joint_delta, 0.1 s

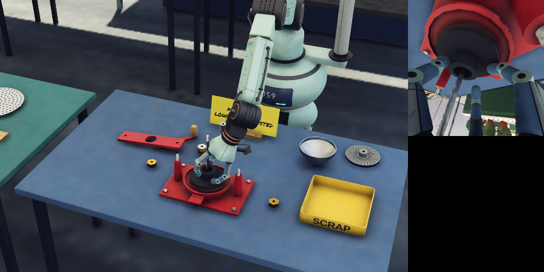R joints -4 56 71 -37 47 17, 647 -58 868, 14 -42 -90, 97 24 4, 62, tips 0 -57 147, 26 15 147, -26 15 146. Torso joints 308. Base. Camera 2041 475 2047, -77 -30 -57, -36 93 0

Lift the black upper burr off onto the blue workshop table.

R501512478514519485486t500500500i489494500m510494500 B500500500
